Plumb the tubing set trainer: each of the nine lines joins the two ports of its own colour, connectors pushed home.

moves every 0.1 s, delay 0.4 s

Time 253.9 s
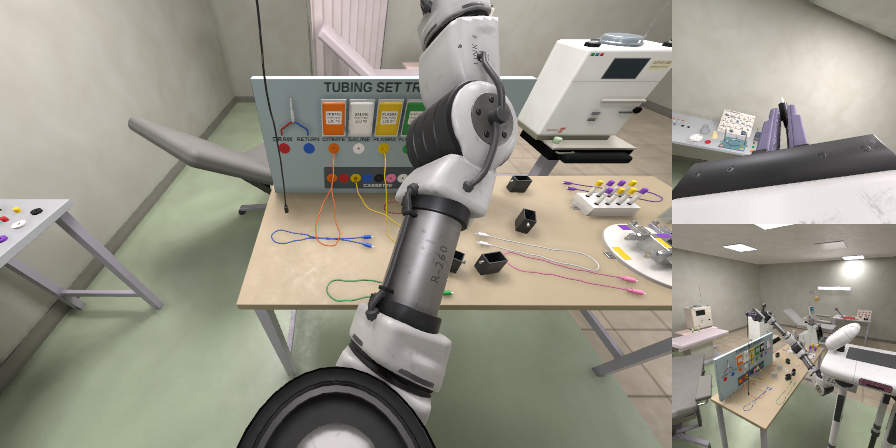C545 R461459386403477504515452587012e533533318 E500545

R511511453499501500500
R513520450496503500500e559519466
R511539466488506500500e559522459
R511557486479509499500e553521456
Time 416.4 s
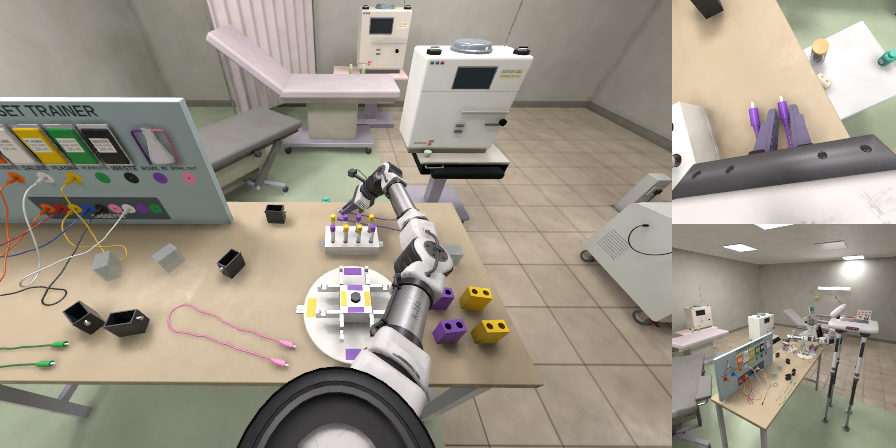C545 R505659423441580514524500597012e542604325 E500545

R500468500
R501449500500502499500
R501440499499503499500
R503435499498507498500
R504434500497510497500
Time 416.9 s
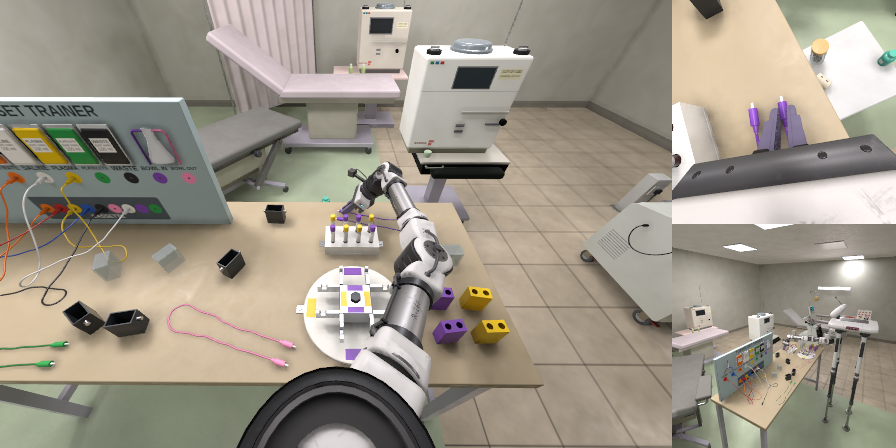C545 R505656423442580515524500597010e543601324 E500545

R506434500497513496500
R506433500497513496500
R507434499498514497500
R508434500498514497500
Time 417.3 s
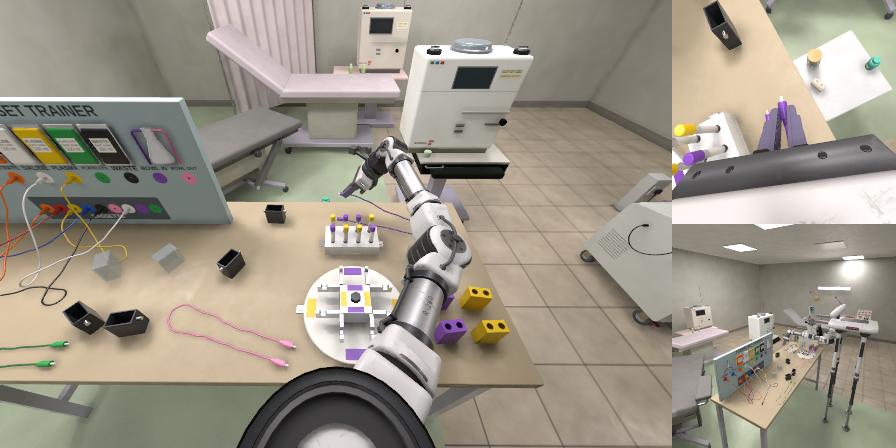C545 R506635423444581517529501596010e548593324 E500545

R510434499499514497500
R509434499500514497500
R510434499505514498500
R511433501510514499500
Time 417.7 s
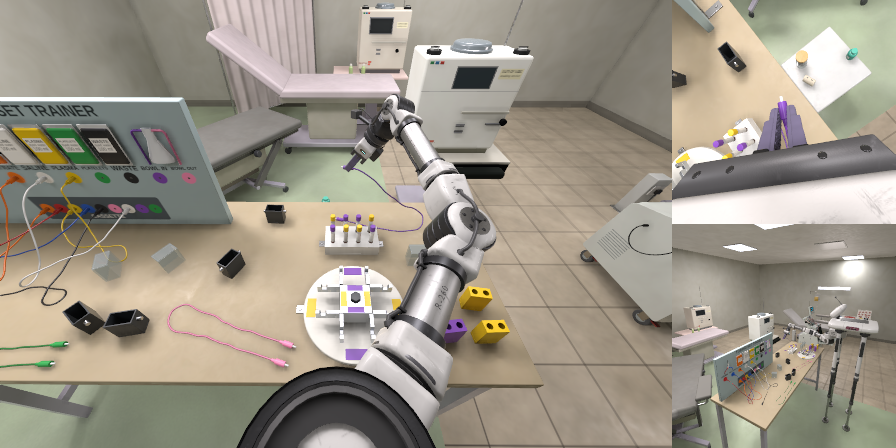C545 R509605423453585524549502587010e551574322 E500545

R512433501516515500500
R512433501520515501500e520480476
R512432501523514502500e521484475
R513431502524514503500
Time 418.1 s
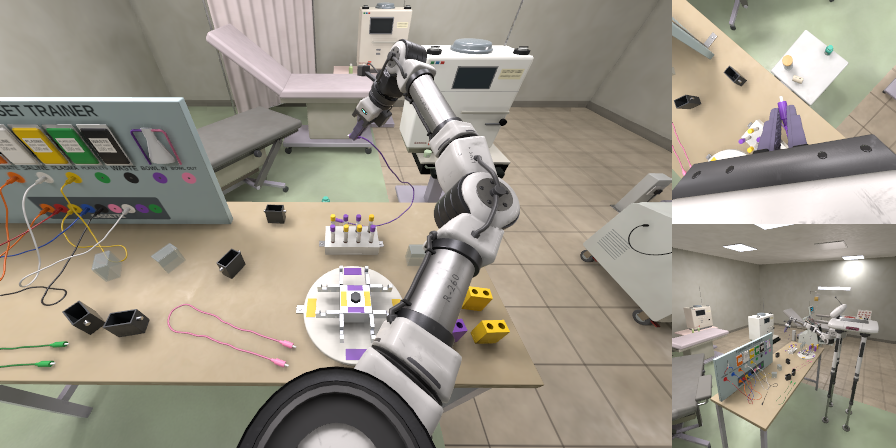C545 R513581423461586533563499578010e551562320 E500545

R513429501525514505500
R512429500525513506500
R512429500525512508500
R513429500525511509500
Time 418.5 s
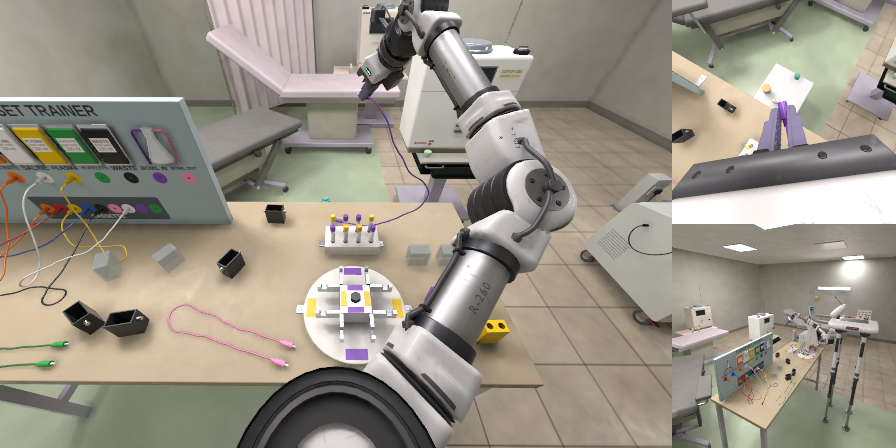C545 R518554424470573561578482560010e558553311 E500545

R513428499526510510500
R513427498526510510500
R513427497527509511500e500495497
R513427497527507512500
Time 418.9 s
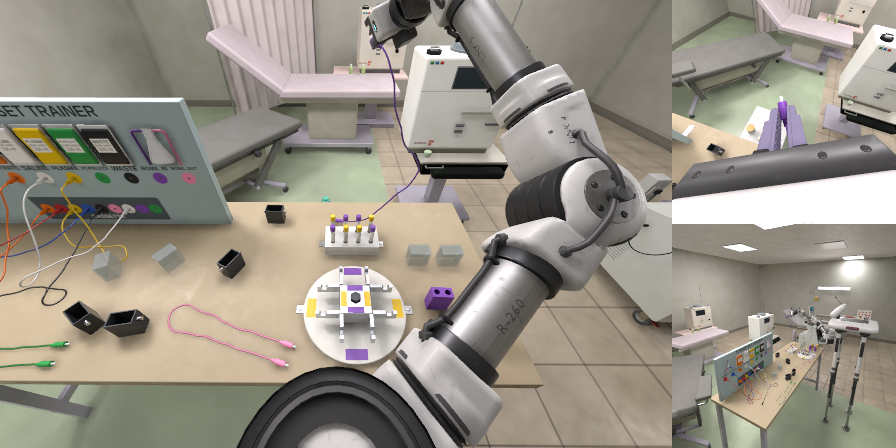C545 R523525424479545587589472536010e563546302 E500545

R513428497528506513500
R514427496527505514500
R513427494523504514500
R514430494518503513500
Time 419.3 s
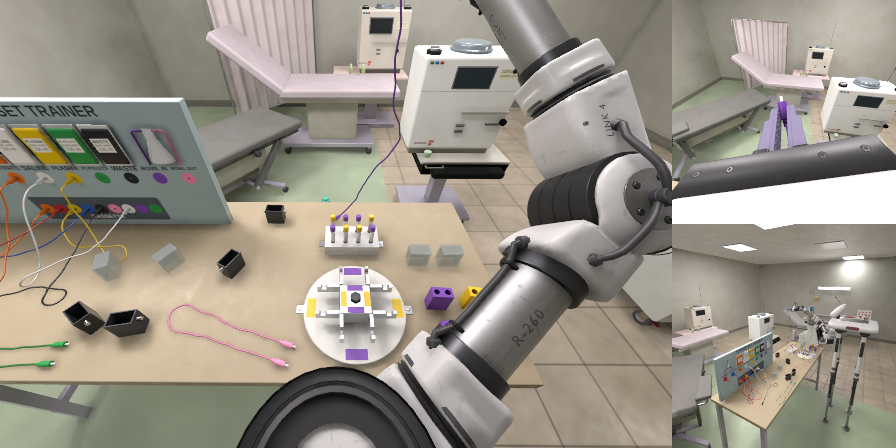C545 R529495423488509599596476514010e564542298 E500545

R512436495511502510500
R511444496506501507500e468481517
R508457496e469485517
R506473499501501502500
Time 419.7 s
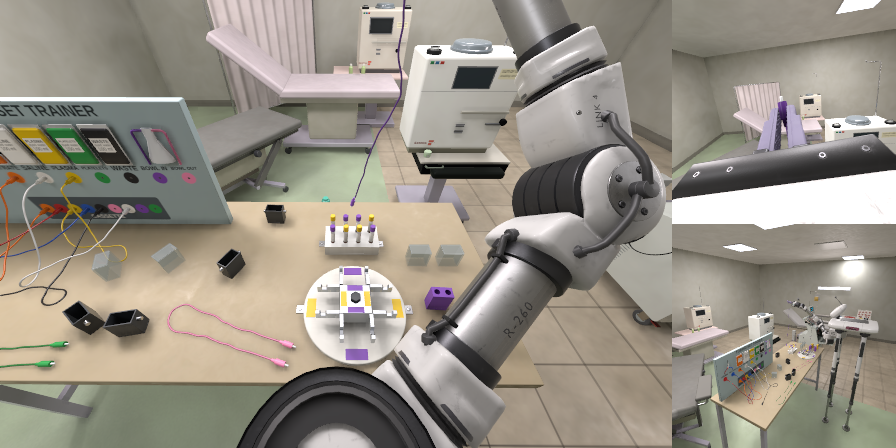C545 R534466421497473596600491501010e560542302 E500545

R503486500
hold
hold
hold
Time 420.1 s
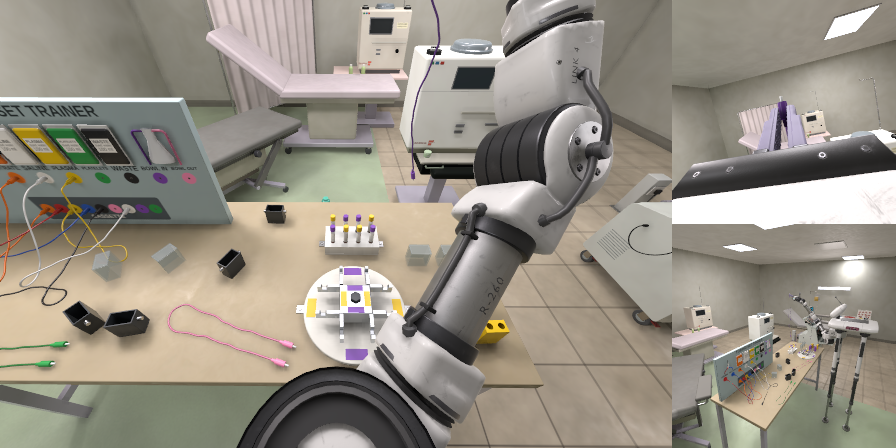C545 R538443420501463593600502499010e549535309 E500545

hold
hold
hold
hold
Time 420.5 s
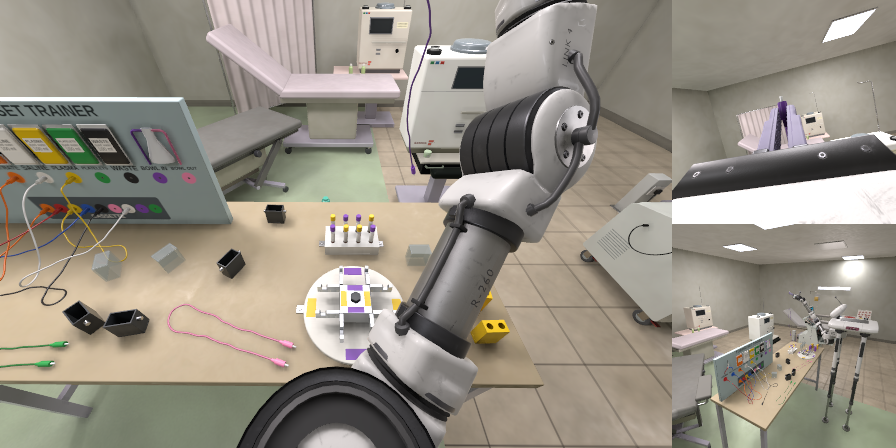C545 R539440419503462592600502498010e545532309 E500545

hold
hold
hold
hold
